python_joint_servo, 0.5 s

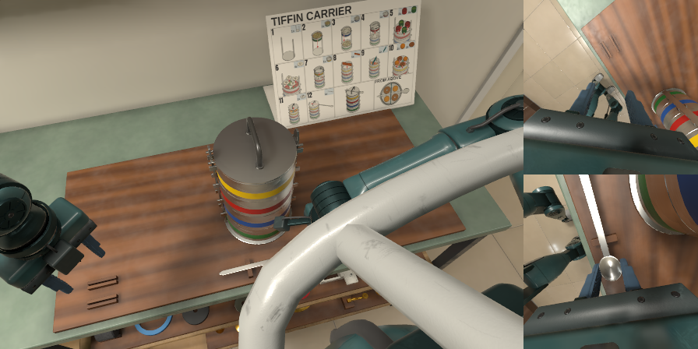R joints 84 33 -111 117 -106 71 4, 350 -103 35, 0 -1 -100, 99 -12 0, 33. L joints 113 69 -104 117 101 -93 -96, 389 308 238, 0 0 -100, 61 -79 0, 55. Torso joints 456. Base. Camera 129 99 748, 52 -18 -83, -35 -94 -2
right.servo_j([1.472, 0.574, -1.942, 2.037, -1.849, 1.243, 0.074])
right.gripper.move(0.033)
left.servo_j([1.971, 1.213, -1.817, 2.038, 1.755, -1.620, -1.670])
left.gripper.move(0.055)
torso.move(0.456)
base.move(0.000, 0.000, 0.000)

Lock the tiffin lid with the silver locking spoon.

right.servo_j([1.615, 0.734, -1.905, 2.156, -1.716, 1.307, -0.015])
right.gripper.move(0.000)
left.servo_j([1.973, 1.212, -1.817, 2.037, 1.756, -1.622, -1.669])
